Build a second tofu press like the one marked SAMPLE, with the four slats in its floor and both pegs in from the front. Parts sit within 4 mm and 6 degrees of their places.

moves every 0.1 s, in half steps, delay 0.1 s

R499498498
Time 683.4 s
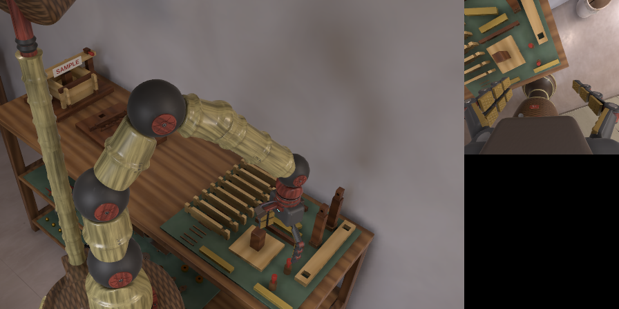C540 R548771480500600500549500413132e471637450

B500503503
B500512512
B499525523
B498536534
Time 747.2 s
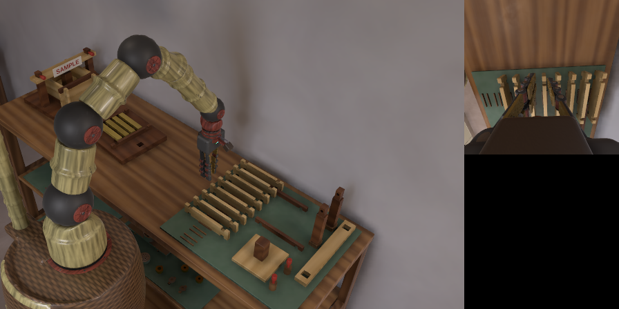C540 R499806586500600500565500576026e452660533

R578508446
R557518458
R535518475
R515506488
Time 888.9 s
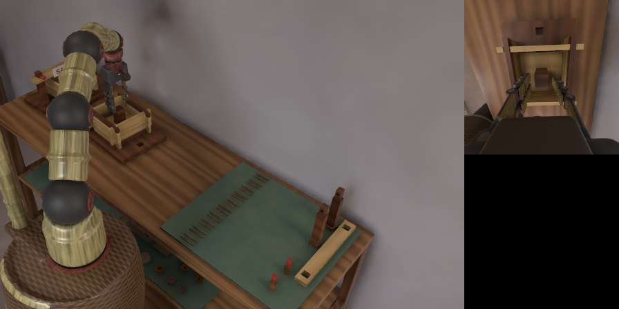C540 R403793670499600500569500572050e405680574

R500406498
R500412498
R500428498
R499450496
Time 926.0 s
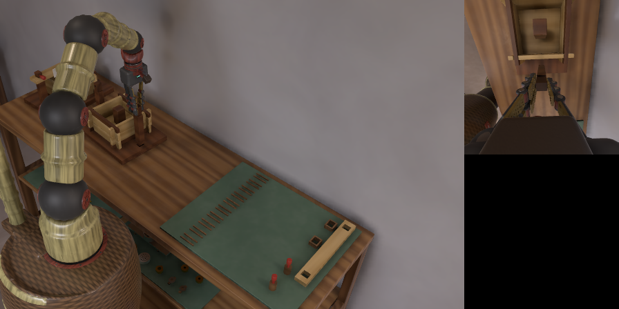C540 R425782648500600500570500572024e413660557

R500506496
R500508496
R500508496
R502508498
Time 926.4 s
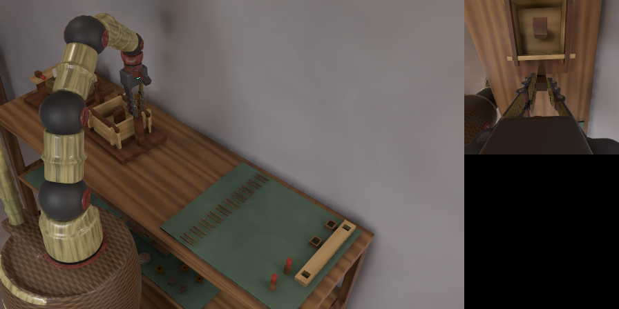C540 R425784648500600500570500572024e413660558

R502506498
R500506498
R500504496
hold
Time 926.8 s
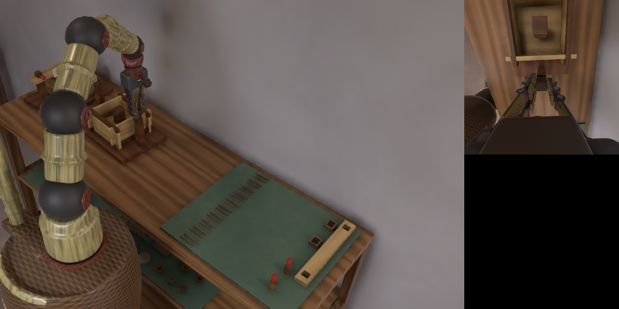C540 R425787648500600500570500572024e413662559

hold
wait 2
R500498498500500500516
hold
hold
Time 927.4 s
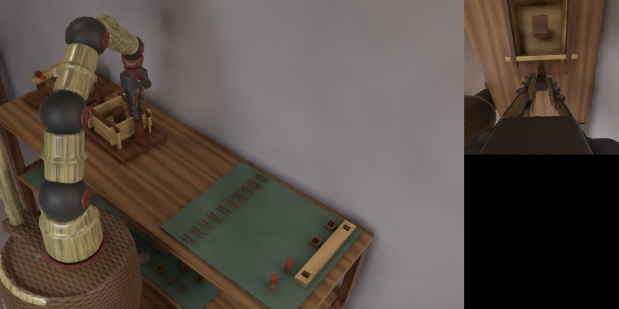C540 R425787648500600500570500572024e413662559

hold
hold
hold
R501488496
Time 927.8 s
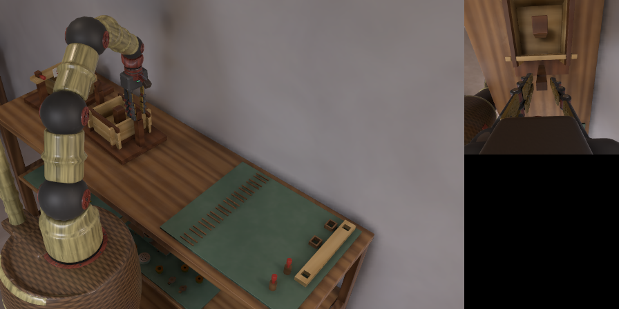C540 R425787648500600500570500572040e413662559

R501462496
R507438491
R534442469500504500500
R563464444500510500522
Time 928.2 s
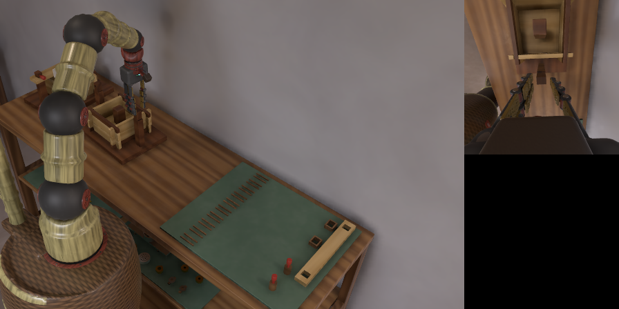C540 R427779647500600500570500572040e413659556

R580486431500518500500
R584500427500522500500
R582512427498522500500
R582514429498522498500
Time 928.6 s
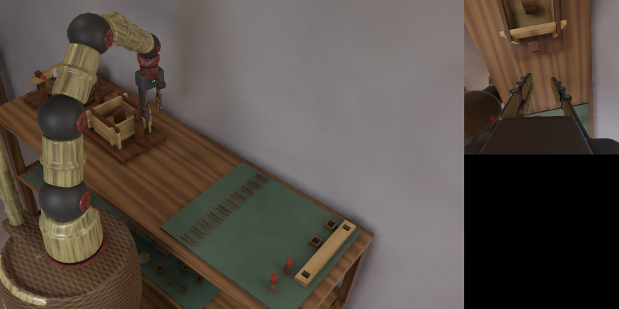C540 R444777632500600501579500562045e419653546

R582516427498524498500
R584514429500524498500
R584514427500522498500
R584514427500522498500
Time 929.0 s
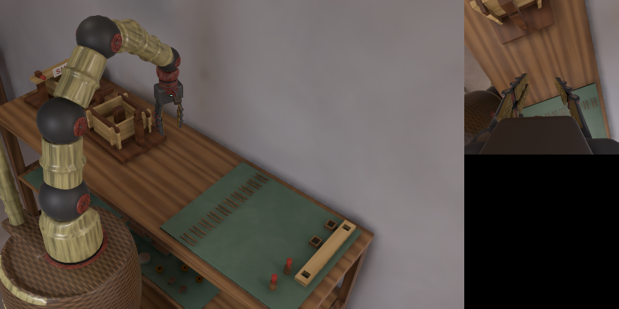C540 R461781618500600500588500547062e426651540

R582514427500522500500
R582514429500524500500
R584514427498524498500
R584516427498522498500
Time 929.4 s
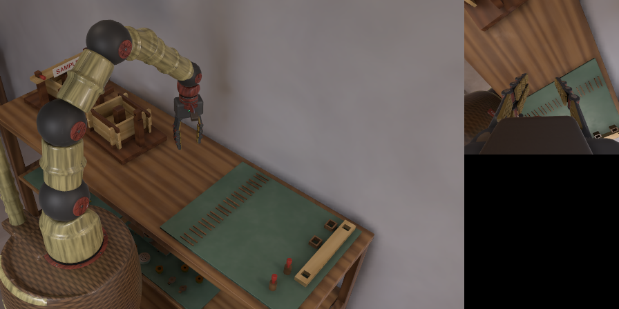C540 R479785603499600501595500531062e433651534

R582516427500522498500
R582516427500522498500
R584514427498522498500
R584514429498524498500
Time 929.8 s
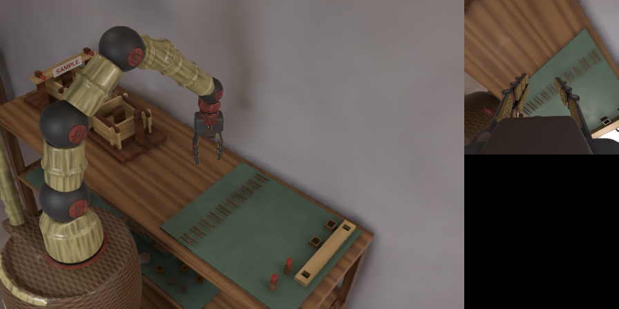C540 R497789587499600501599501515062e441652529

R584514429500524498500
R584516427500522498500
R584516427498522498500
R584514429498524498500
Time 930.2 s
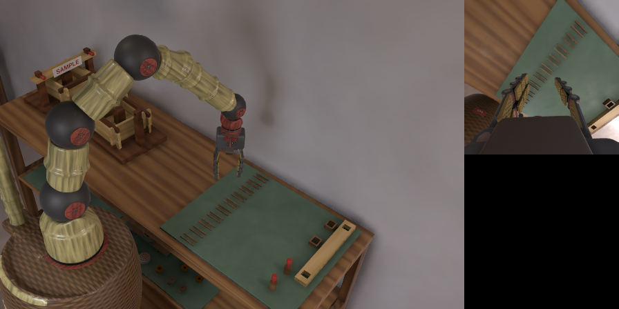C540 R515793572499600501600501498062e451654524

R582514429500524498500
R582514431500522498500
R582516429498522498500
R584516429498522496500
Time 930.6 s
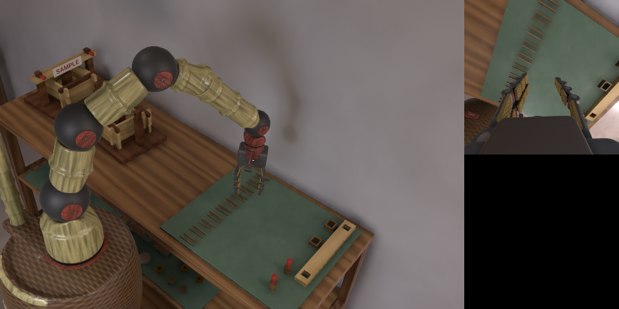C540 R533797557499600500598501481062e461659519

R582516429500522496500
R580514430500524498500
R580514429500524498500
R582514431498522498500
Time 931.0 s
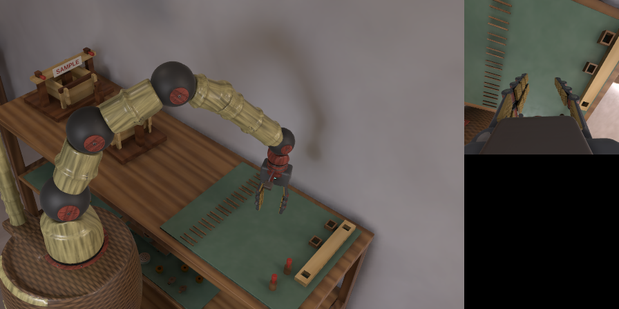C540 R551801542499600500593501464062e473665513

R580514431498522498500
R580514431500522498500
R580514431500522498500
R578516432500522498500
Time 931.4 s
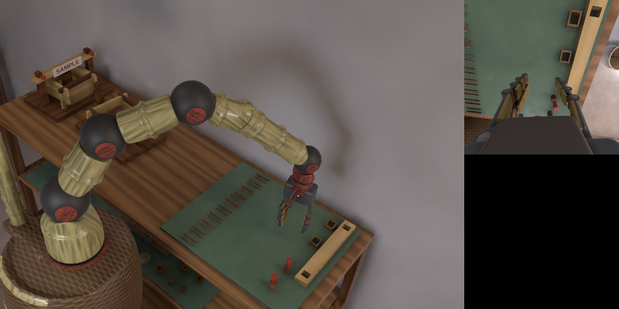C540 R569805527499600500586501449062e484674507

R576520434498522498500
R571524439498520496500
R555528453500512496500
R534526467
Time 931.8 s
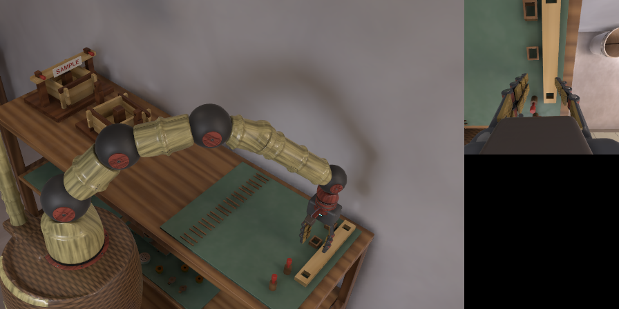C540 R585810513499600500577501436062e495685501

R514518484
R504506498
R496500502
hold
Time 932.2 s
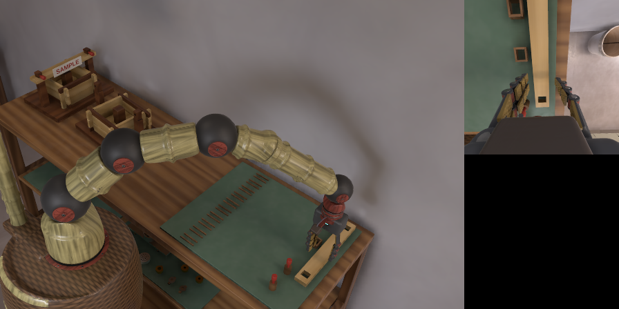C540 R589814510500600500577500436062e499691498

R498498500
hold
hold
hold
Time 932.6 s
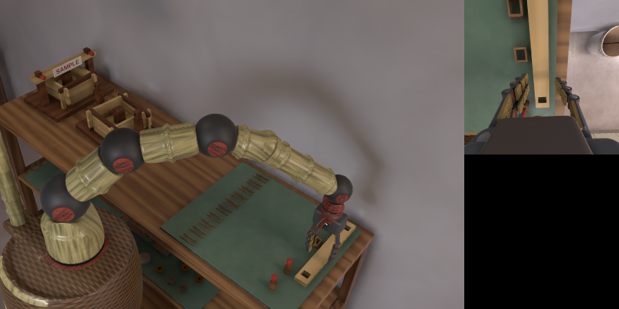C540 R589815510500600500577500436062e499691498

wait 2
R494496501
R494494503
R494494503
hold
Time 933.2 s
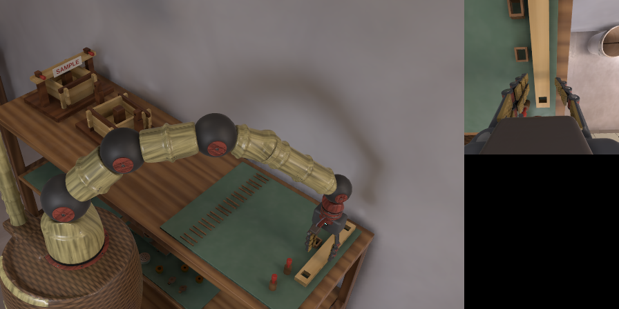C540 R588814510500600500577500436062e498691499

hold
R498496498
R498510498
R498534500
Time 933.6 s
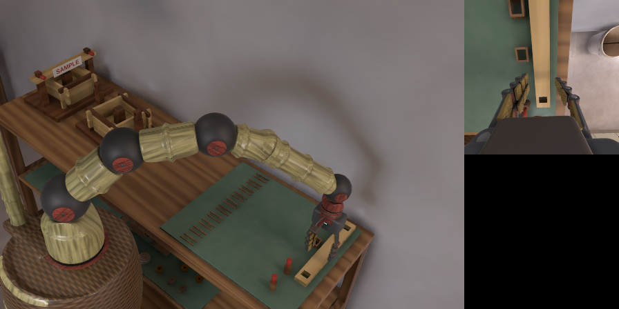C540 R588814510500600500577500436062e498691499

R498548502
R498544502
R496528500500500500500
hold
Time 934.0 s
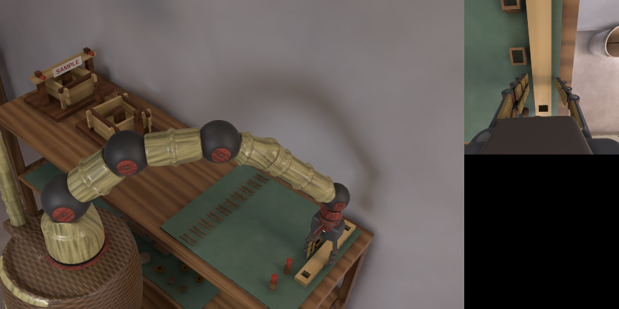C540 R589824511500600500577500436062e501696499

hold
R498494498500500500474
hold
hold
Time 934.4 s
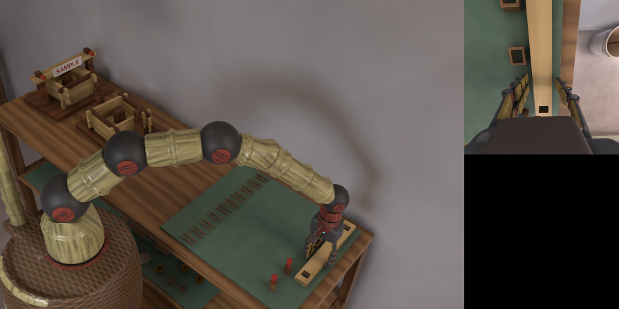C540 R588825511499600500577500436062e501697499

hold
hold
hold
hold
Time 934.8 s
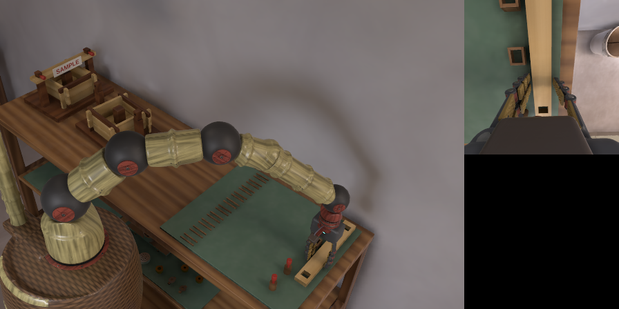C540 R589825511499600500577500436049e501698499

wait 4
R496496500500500500490
hold
hold
hold
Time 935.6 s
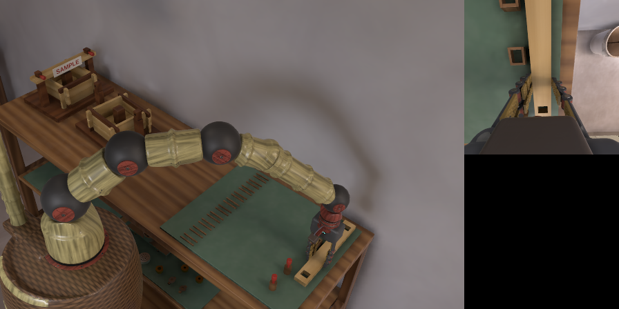C540 R589825511499600500577500436043e501697499

hold
hold
hold
R498464500
R496428500
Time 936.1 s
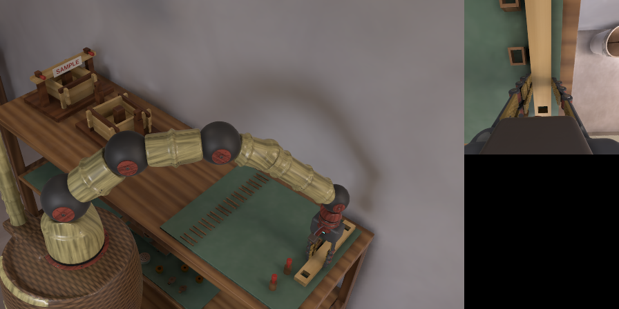C540 R588825511499600500577500436043e501697499

R493396505
R483386510
R470390522500494500500
R454404536500486500500
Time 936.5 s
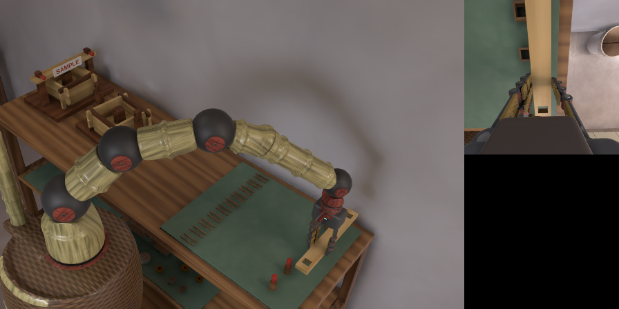C540 R587807512500600500577500436043e496686499

R432438553500482500500
R418466567500480500500
R408484572500478502500
R410482572502478502500
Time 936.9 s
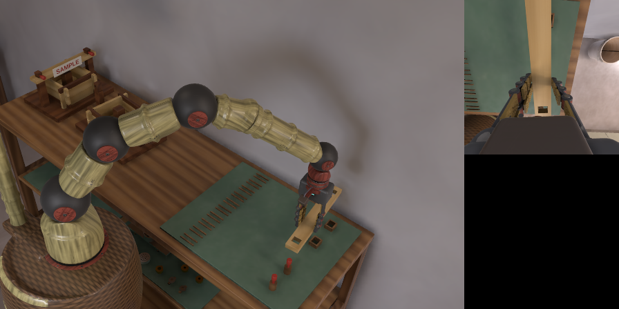C540 R574794522501600499584499446043e484671504

R410482570502478502500
R408482570502480500500
R408484572502480500500
R408484572502478502500
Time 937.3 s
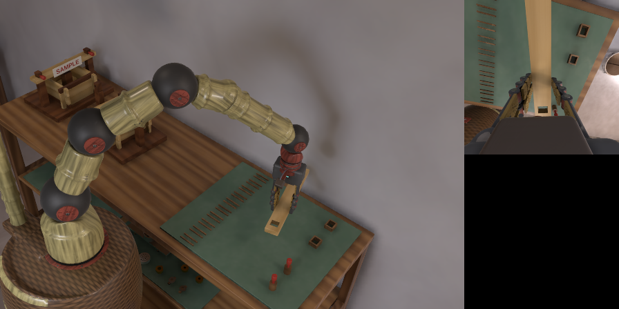C540 R555791538501600500592499460043e472662510

R408484572502478502500
R410484572502478502500
R408484572500478502500
R408482572500480502500
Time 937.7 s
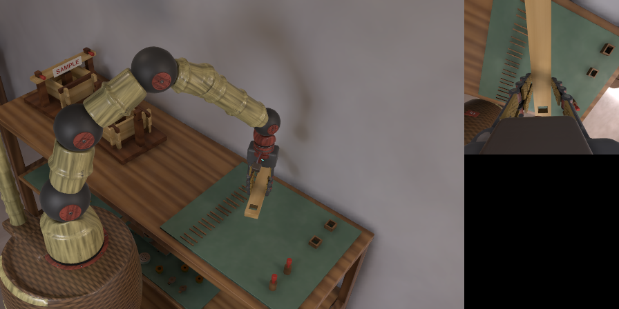C540 R536789553501600500597499476043e460656515

R408482572502480502500
R410484572502478502500
R410484572502478502500
R410484572502478502500
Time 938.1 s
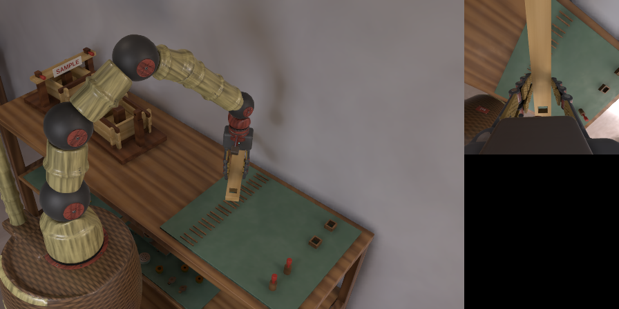C540 R516786569500600500600500491043e449651520

R410484572502478502500
R410484572502480502500
R410484572502480502500
R410484570502478502500
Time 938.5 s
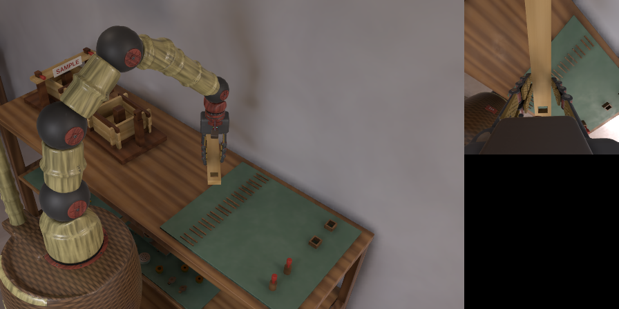C540 R497783584500600500600500507043e440649524

R410484570502478502500
R410484572504478501500
R412484572504478501500
R412484570502480502500
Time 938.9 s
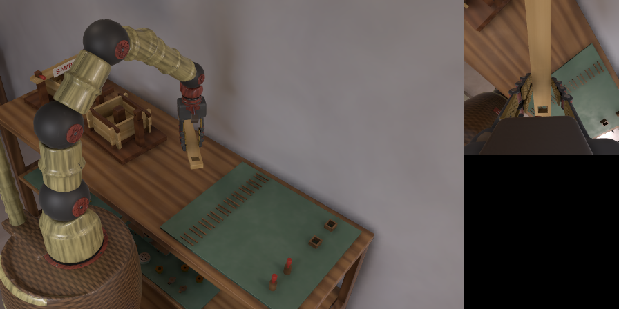C540 R478781600500600501597499523043e431648529

R412484570502480502500
R412484572502478502500
R412484572502478502500
R410484570502478504500
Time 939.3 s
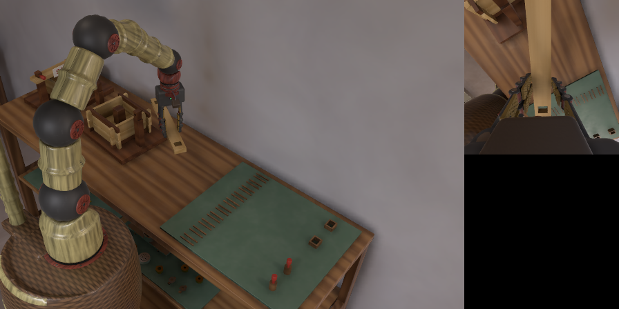C540 R459778615500600501592499539043e424648535

R410484570502478504500
R412482572502478502500
R412482572502480502500
R412484570502480502500
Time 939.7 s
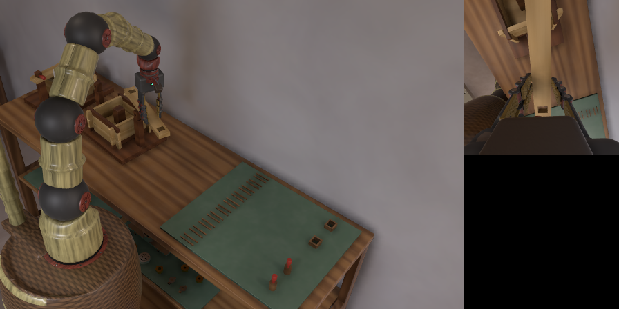C540 R440776631500600501585500553043e418651543

R412484570504478501500
R412484570504478501500
R416488567502480502500
R421492560502482502500
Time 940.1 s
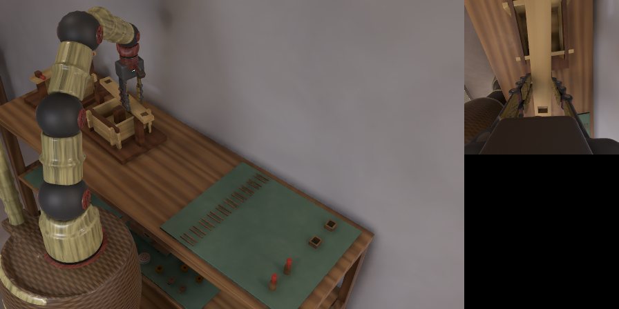C540 R420773646499600501575500566043e410655552

R443510543502488504500
R465522527
R487518508502500502500
R498502500
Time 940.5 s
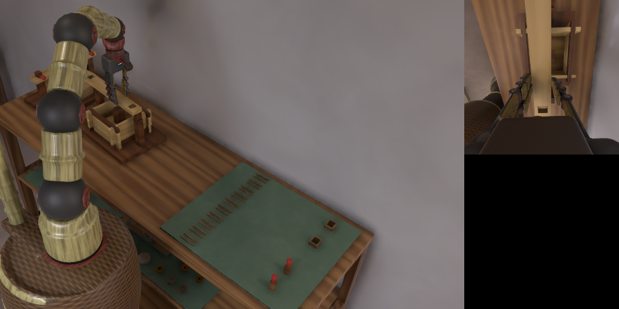C540 R407776657498600501569500572043e406661560

hold
hold
hold
hold
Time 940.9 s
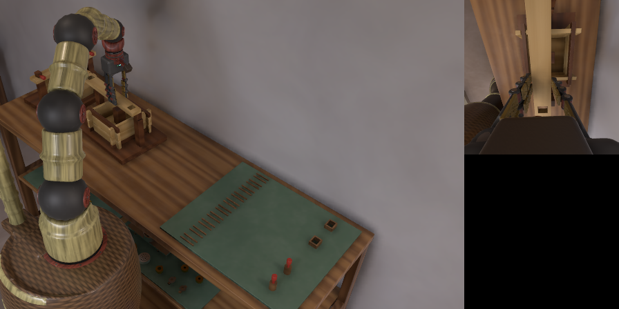C540 R407776657498600502569500572043e405661560

R501496496
R503496494
hold
hold
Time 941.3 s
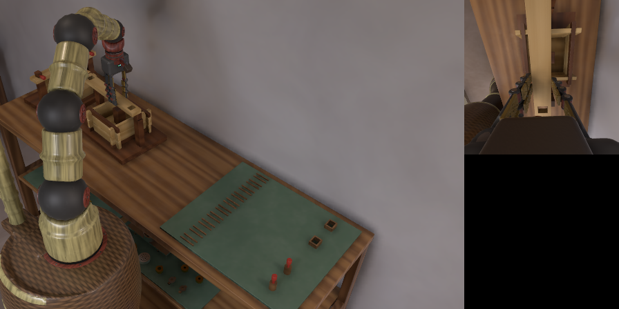C540 R407777657498600502569500572043e405661560

hold
hold
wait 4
R506496501
R511498507
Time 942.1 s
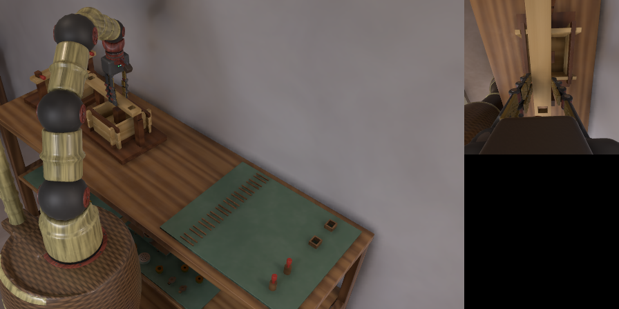C540 R408777657498600502569500572043e406661560

R515498510
R515500510
R515500510
R513498508
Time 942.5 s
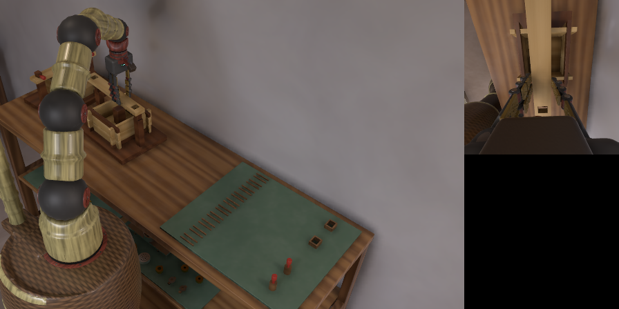C540 R411778660498600501569500572043e407663562

R508496503
hold
hold
hold
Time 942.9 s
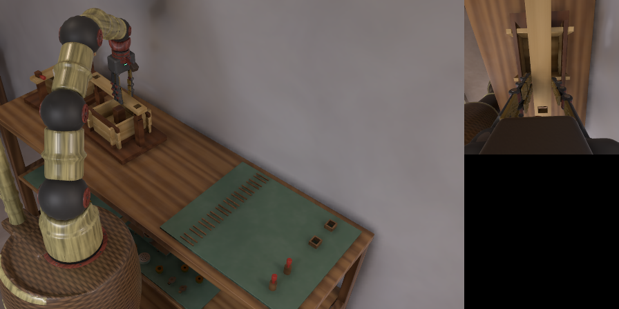C540 R412778661498600502569500572043e408664564

hold
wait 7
R498496496
R498498496
R500502498
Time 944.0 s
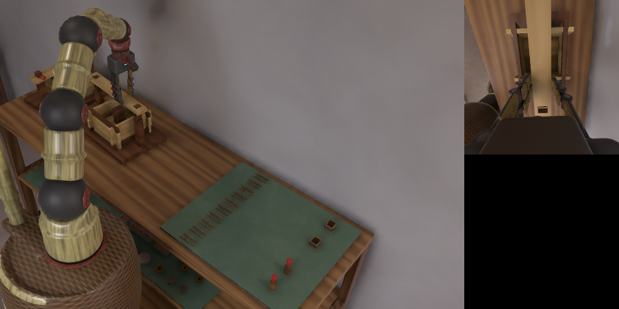C540 R412778661498600502569500572043e408664564

R500504498
R502504498
R500502496
hold
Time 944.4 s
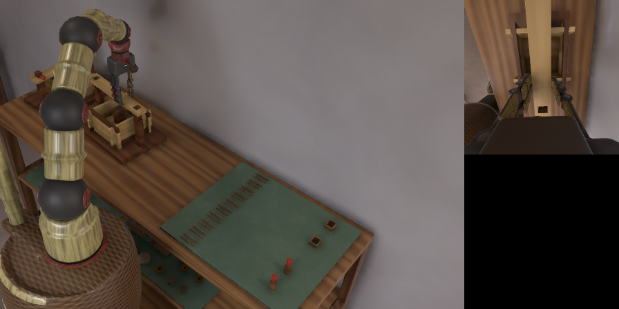C540 R412779661498600502569500572043e408665564

hold
hold
hold
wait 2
R501494496
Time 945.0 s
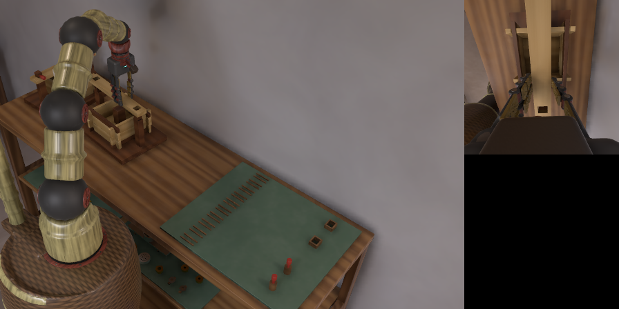C540 R412780661498600502569500572043e407665564

hold
hold
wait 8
R500498498
R500500498
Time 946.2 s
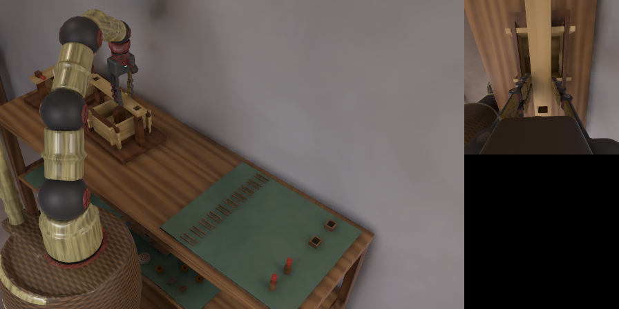C540 R412780661498600502569500572043e408664564

R502504498
R501504496
R501504496
hold
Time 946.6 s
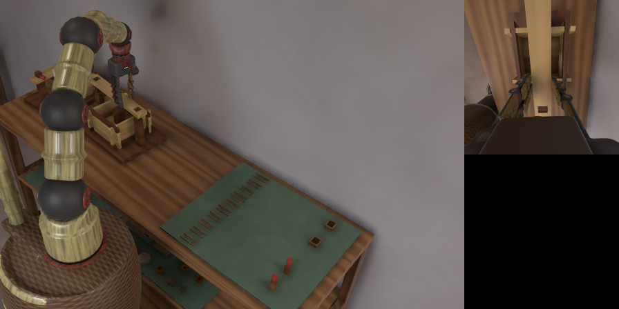C540 R412781661498600503569500572043e408665564

hold
hold
R500492496
R500486496
hold
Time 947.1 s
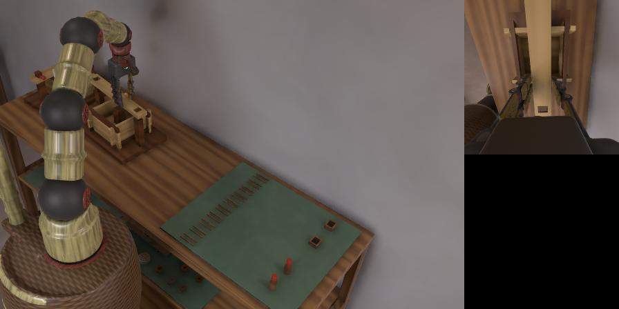C540 R412781661498600502569500572043e408665565

hold
hold
R501494496
hold
hold
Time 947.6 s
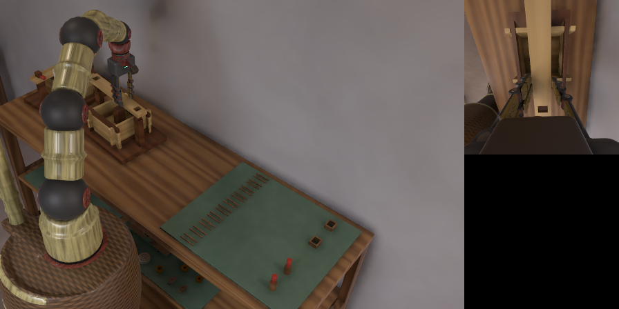C540 R412780661498600502569500572043e408665564

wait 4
R502496498
R502500498
R500504498
R500506498
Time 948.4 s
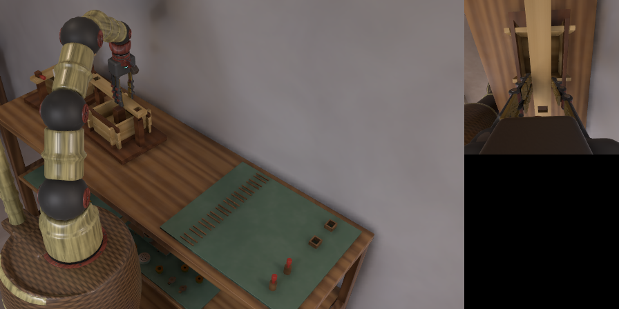C540 R412781661498600502569500572043e408665565

R500506496
hold
hold
hold
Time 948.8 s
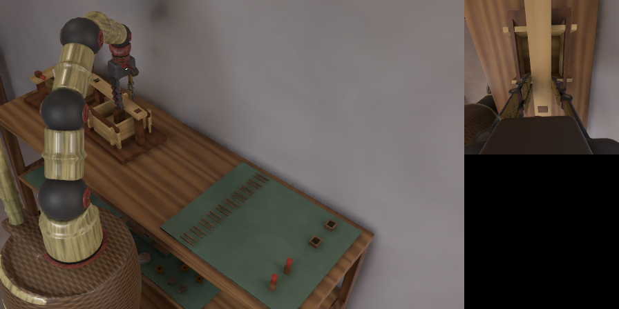C540 R412783661498600502569500572043e408666565

R500490498
R500484496
hold
hold
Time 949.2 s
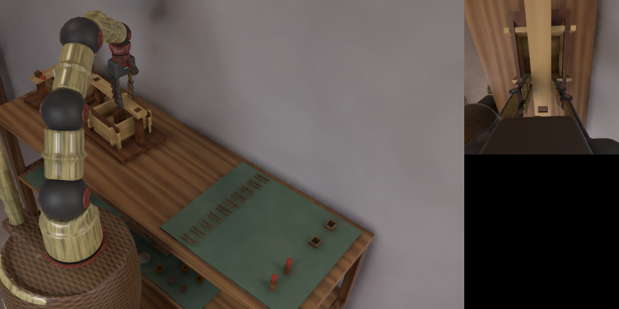C540 R412781661498600502569500572043e408665565

hold
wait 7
R502496498
hold
R502500498
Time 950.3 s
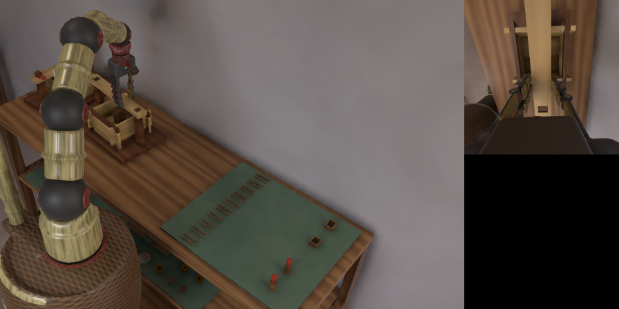C540 R412781661498600502569500572043e408665565

R501502496
R501504496
R500502496
R500500496
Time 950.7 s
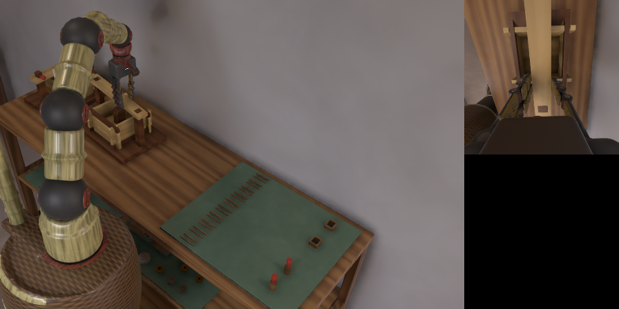C540 R412782661498600503569500572043e408665565

hold
hold
R500492496
R500488496
R500488498
